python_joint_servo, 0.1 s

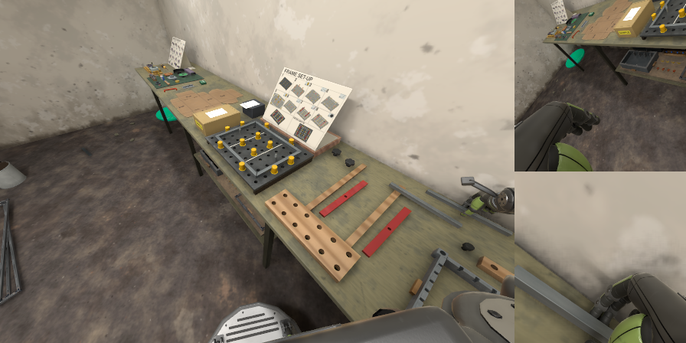R joints 56 86 -95 44 95 -22 31, 308 -844 837, 5 -8 -100, 48 -87 10, 24, tips 15 28 124, 24 67 126, 6 67 125, -10 40 66, -22 39 59. L joints 74 107 -35 120 104 -86 20, 301 430 1179, 0 0 -100, -100 0 0, 96, tips 15 12 123, 21 -106 124, 4 -106 125, -13 -107 122, -28 -104 102. Torso joints 418. Base. Head -10 45. Camera 99 -15 1390, 70 -12 -71, -18 -98 0
right.servo_j([0.970, 1.494, -1.653, 0.771, 1.657, -0.381, 0.548])
right.gripper.move(0.024)
right.move_thumb(0.015, 0.028, 0.124)
right.move_index(0.024, 0.067, 0.126)
right.move_middle(0.006, 0.067, 0.125)
right.move_ring(-0.010, 0.040, 0.066)
right.move_little(-0.022, 0.039, 0.059)
left.servo_j([1.296, 1.874, -0.604, 2.101, 1.811, -1.508, 0.344])
left.gripper.move(0.096)
left.move_thumb(0.015, 0.012, 0.123)
left.move_index(0.021, -0.106, 0.124)
left.move_middle(0.004, -0.106, 0.125)
left.move_ring(-0.013, -0.107, 0.122)
left.move_little(-0.028, -0.104, 0.102)
torso.move(0.418)
base.move(0.000, 0.000, 0.000)
head.move(-0.176, 0.784)

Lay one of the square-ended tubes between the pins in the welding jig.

right.servo_j([0.977, 1.454, -1.613, 0.669, 1.824, -0.498, 0.344])
right.gripper.move(0.025)
right.move_thumb(0.015, 0.026, 0.124)
right.move_middle(0.006, 0.066, 0.125)
right.move_little(-0.021, 0.039, 0.060)
head.move(-0.175, 0.784)
